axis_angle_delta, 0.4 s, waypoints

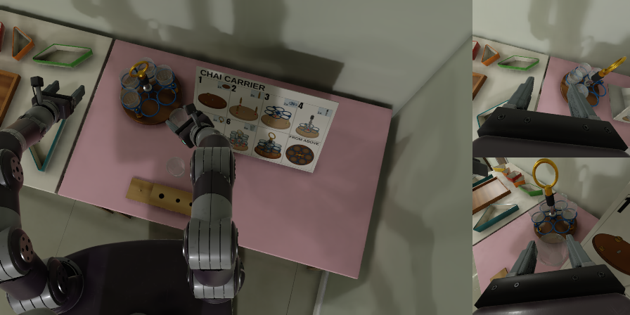R 520 -97 190, 62 51 -60, 63 -77 -1, 58. L 611 212 247, 74 -21 -64, -26 -96 0, 66. Base. Camera 48 -238 1510, 25 -1 -97, -7 -100 0

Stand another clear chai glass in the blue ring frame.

right position: 8.6 11.1 -2.3; rotation: -0.11 -0.65 -0.75 0.6; gripper: 5.3
left position: 0.0 0.0 0.0; rotation: 0.14 0.15 -0.98 0.1
base: 0.0 0.0 0.0
